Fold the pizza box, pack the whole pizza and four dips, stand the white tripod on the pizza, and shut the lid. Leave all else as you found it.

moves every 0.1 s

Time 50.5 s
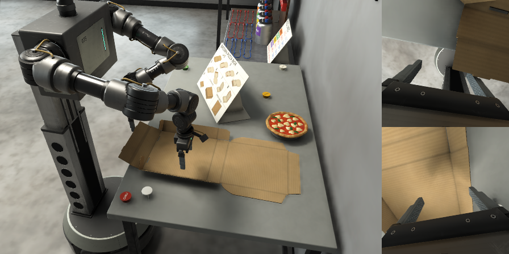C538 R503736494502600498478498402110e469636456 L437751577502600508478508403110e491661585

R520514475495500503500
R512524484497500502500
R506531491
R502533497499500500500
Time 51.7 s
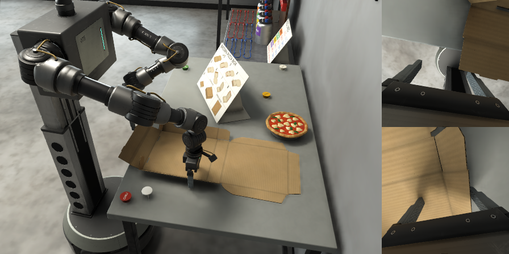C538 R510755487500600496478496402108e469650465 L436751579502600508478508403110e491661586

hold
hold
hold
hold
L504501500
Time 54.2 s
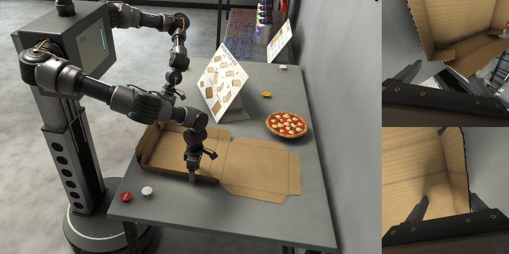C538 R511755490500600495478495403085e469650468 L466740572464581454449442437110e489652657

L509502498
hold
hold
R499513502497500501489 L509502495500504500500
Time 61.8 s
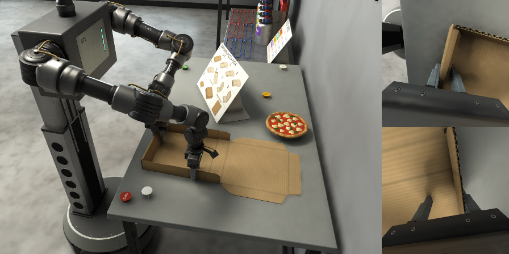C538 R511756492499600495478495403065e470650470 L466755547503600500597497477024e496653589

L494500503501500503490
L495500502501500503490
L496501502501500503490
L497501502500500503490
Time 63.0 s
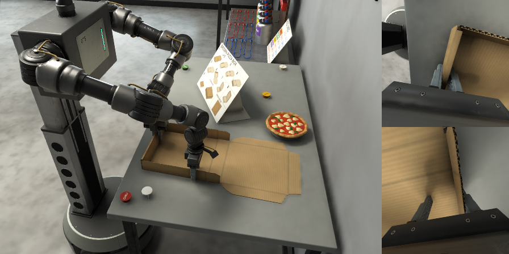C538 R511756493499600495479495402066e470651470 L465755548502600499597498477015e496653589

hold
L503502501501500502518
L506502500
L509503499
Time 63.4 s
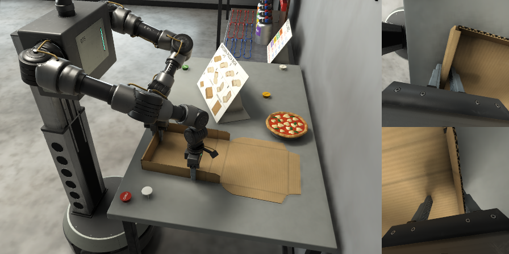C538 R511756493500600495478495402066e470651470 L466755548501600500597499477027e496653590

L511504498500500502511
hold
L503503500500500500490
L502502500
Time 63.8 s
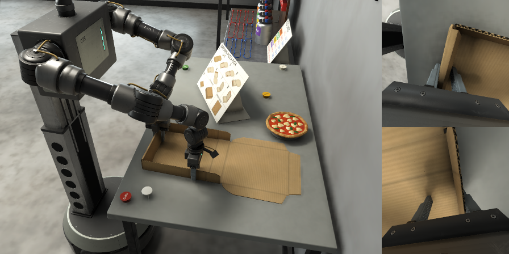C538 R512756492500600495478495403066e470651470 L467755548501600500597499477026e496653591

L501501500501500500490
L499500500
L498499500500500500490
L496498500500500501490
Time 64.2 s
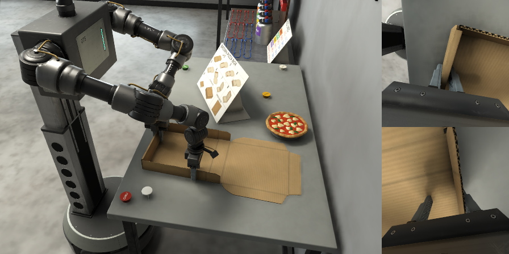C538 R512756492500600495478495403066e470651470 L466755548502600500597498477016e496654590

L496498500500500501492
L496498500500500502492
L497499501500500502493
L499499501500500502494
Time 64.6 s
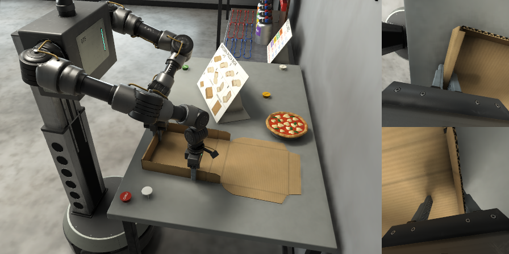C538 R512756492500600495478495402066e470651470 L465755548501600500597499477010e496654590

L499499500501500502495
L500499500500500501495
L500499500500500501495
hold
hold
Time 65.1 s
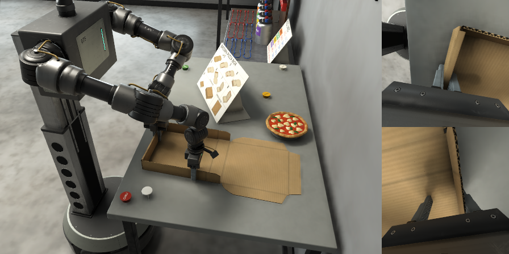C538 R512756492500600495478495402066e470651470 L465755548500600500597500477009e496654590

R496502497496500501514
R494491495
R492476496
R489462500499500500460e503469482
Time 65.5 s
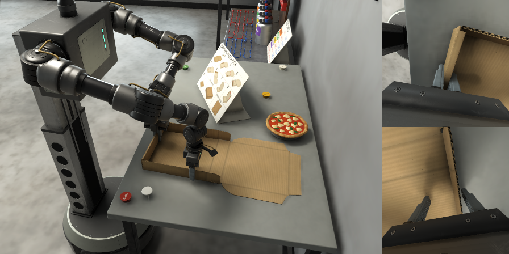C538 R510751491499600493478493403080e470647467 L465755548500600500597500477009e496654590

R482460504501500500460
R475465508502500500460
R465476513505500500460
R456486517508500499460 L500500500
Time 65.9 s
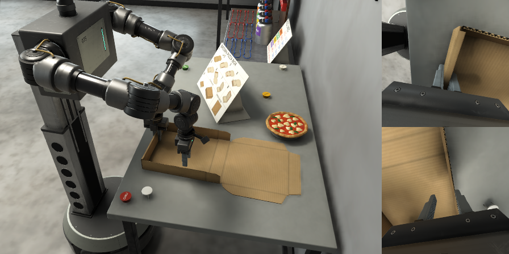C538 R500737494500600496478496402038e469636456 L465755548500600500597500477009e496653590

R449492520510500498500
R446495522510500498500
R444497524511500498500e486509477
R444497524511500499500
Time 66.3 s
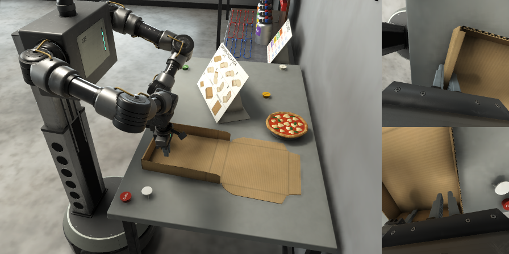C538 R478735503504599510479510403013e463638443 L465755548500600500597500477009e496653590

R446498523511500499500
R451500521510501498500
R466510514507501499500
R481519507
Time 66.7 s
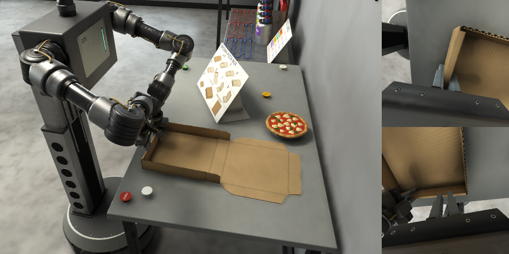C538 R458735511506597523478524405013e458646438 L465755548500600500597500477009e496653590

R494515502
R498506501
hold
hold
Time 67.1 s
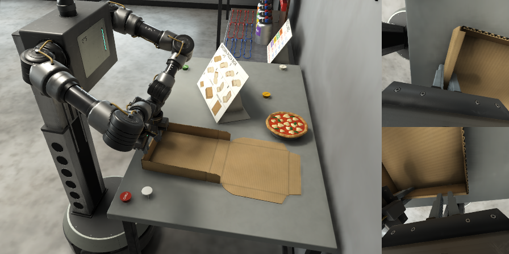C538 R457739511506597523478524405013e456650437 L465755548500600500597500477009e496653590

hold
hold
R501500500
R501499501
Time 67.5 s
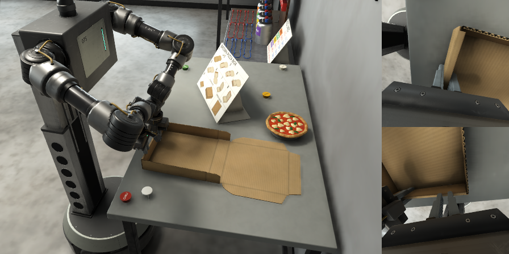C538 R457739511506597523478524405013e456650437 L465755548500600500597500477009e496654590

hold
hold
hold
R500504500 L501502500500500500504
R500508500 L501504500
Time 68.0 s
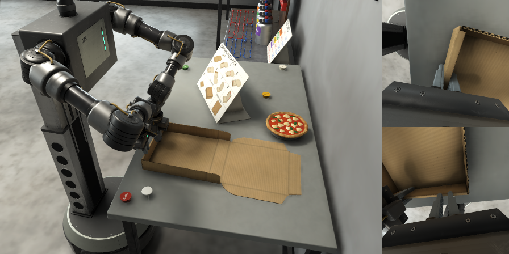C538 R457740512506597523478524405013e457650438 L465755548500600500597500477009e496654590

R500509500 L501505500
R500510500 L501507500500499500500
R500510500501500500500
hold
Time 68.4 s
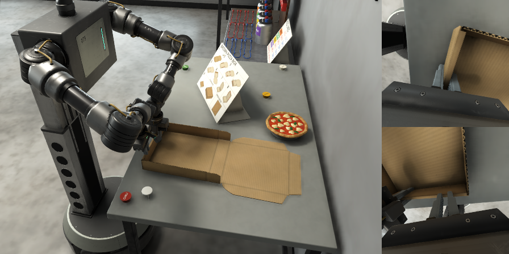C538 R457741512506597524478525406012e456651437 L465756548500600500597500477009e495654590

hold
L501505500500500500523
L501504500
L501502500
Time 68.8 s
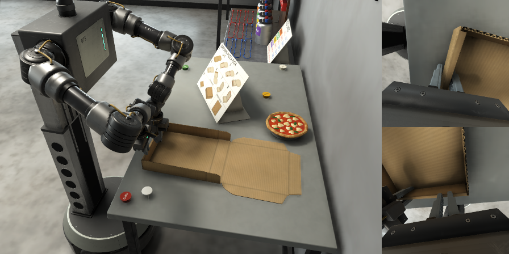C538 R457741512506597524478525406012e456652437 L464756548500600500597500477024e495654590

L502499500
L502498499
L501498499
R500507500 L501496499500500500511
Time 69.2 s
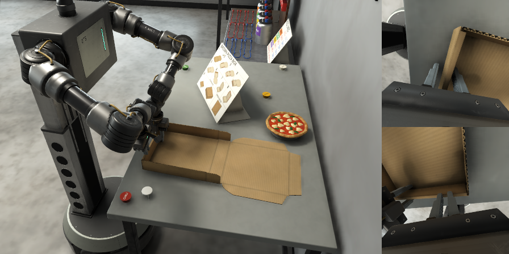C538 R457741512506597524478525406012e456651437 L465755548500600500597500477039e496654590

R500500500 L505487499e504486498
R502493499500500500496 L509477498
R511487497 L510470497
R522484493500500498500 L509468498
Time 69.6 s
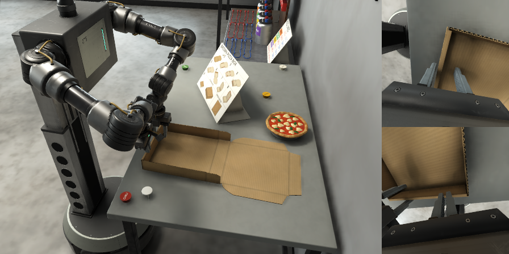C538 R460737511506597524478525406006e456649437 L468745547500600500597500477043e498647590

R535486488499500497497e501481494 L514470501501505499500
R546489485499501497500e501482495 L523475504502511497500
R552494487499501497500e503485498 L537486507504519494500
R552499491500501496500e505491504 L549495509505525493500
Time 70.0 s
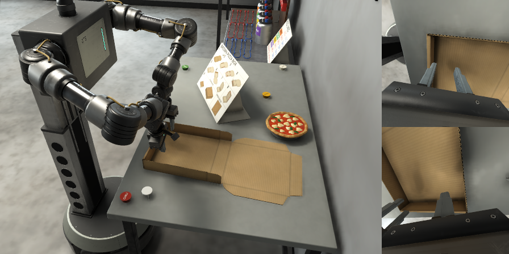C538 R479733505511597523479525405000e457642435 L480737549506600503591495458043e500636592

R552504499499501496500 L556498509505528492500
R552509505499501497500 L557498510505528492500
R551513511499501497500 L555499510505528492500e502486505
R551517513499501497500 L555499509505529491500e503491510
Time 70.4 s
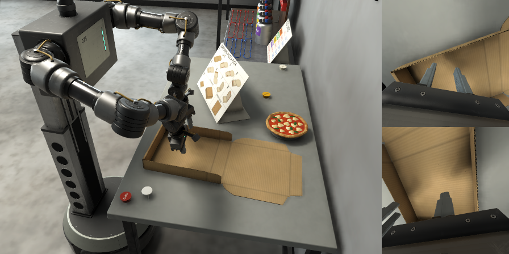C538 R501738508515597521478524405000e462642444 L504736553519598505565491425043e502629595

R549518514499501497500 L554498508505528491500e503498514
R546520514500501497500 L555498508505528491500e504503520
R534523512500500497500 L555498508505528491500e503506520
R520527507 L555499508505528491500e503509524
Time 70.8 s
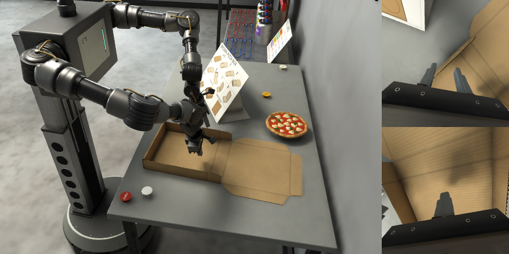C538 R518747513518596521479525405000e468648459 L527735557532595502529492405043e503630602

R509526504 L554498507504529491500e502506521
R502523501 L553498507504529492500e502505522
R499517500 L554497506505528491500e501508520
R499512500 L550498506504526492500e500511517
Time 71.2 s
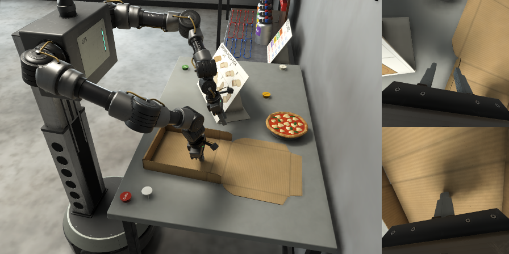C538 R519755514518596521479525405000e467655464 L550735560542590493488498401043e503633610

R500508501 L532499504502517495500
R500509500
L501501499500501499500
hold
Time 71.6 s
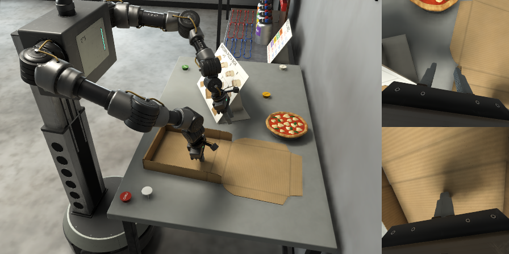C538 R519756514519596521479525405000e467655465 L555734561544589490478500403043e503634612

hold
hold
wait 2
L501501499
L500502499
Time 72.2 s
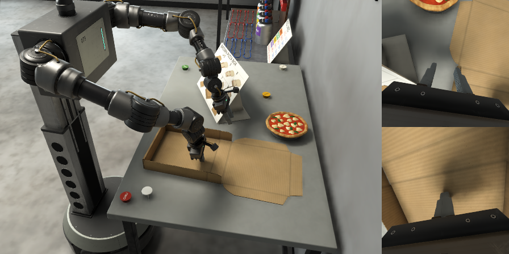C538 R519756514519596521479525405000e467655465 L555734561545589490478500402043e503634612

hold
L500502500
hold
hold
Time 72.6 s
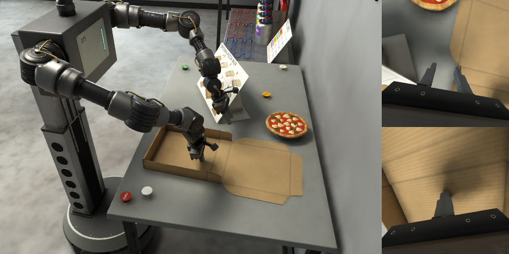C538 R519756514519596521479525405000e467655465 L554734561545589490478500402043e503634612

hold
L504515498500501500500
L507529496
L507536494500502500500e494533489
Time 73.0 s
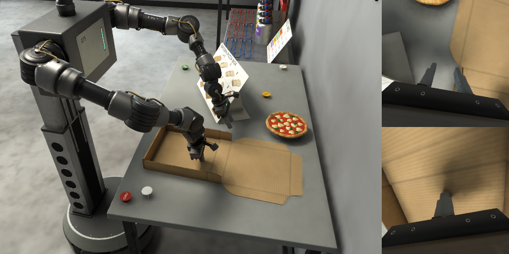C538 R519756514519596521479525405000e467655465 L556742560544589490477500403043e503639610

L507532493e493532490
R500508502 L501521487
R500508503 L496509480500500501500
L490502478501500504500
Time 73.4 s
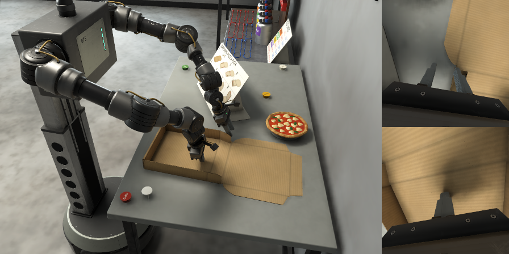C538 R519756514519596521479524405000e467655465 L555749554543589489476500403043e500648604

L485501480502500508500
R500508502 L481501484503500512500
R499509500 L477501489504500514500
L474501495503500513500
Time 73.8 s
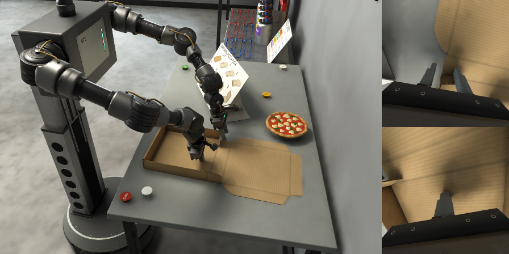C538 R519756514519596521479525405000e467655465 L546749548528596493475500403043e499648595

L474501499502500509500
L475501503
L478502504501500502487
L487502504
